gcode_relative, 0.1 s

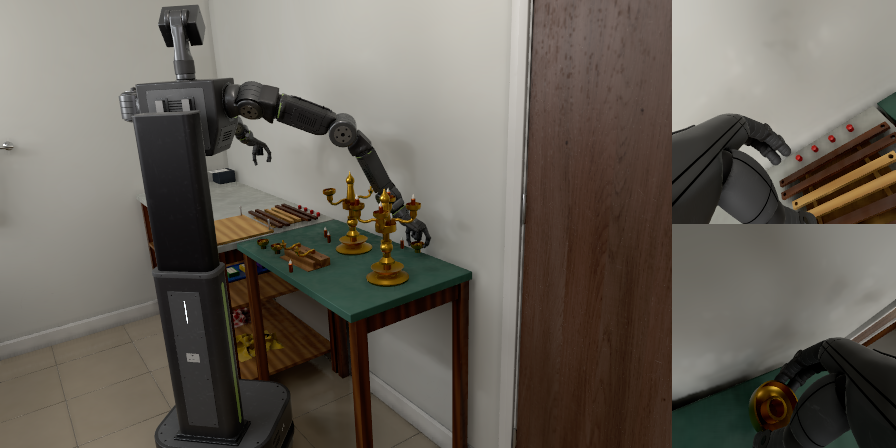R 231 -721 51, 8 -3 -100, -26 -97 0, 42, tips 13 10 105, 20 65 105, 5 65 105, -8 35 48, -18 35 43. L 637 -14 289, 2 -5 -100, -82 57 -5, 55, tips 12 -6 104, 20 -73 105, 5 -73 105, -8 -33 55, -18 -33 50. Base. Camera -1590 -852 695, 93 22 -29, 21 -98 -6

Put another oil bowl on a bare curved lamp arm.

T1 G91 G1 X-1.0 Y5.5 Z15.7 A-0.3 B-0.1 C1.6 S27.9
T1 M100 (ring) 0.1 0.9 -0.9
T2 G91 G1 X0.0 Y0.0 Z0.0 A0.0 B0.0 C0.0 S55.4
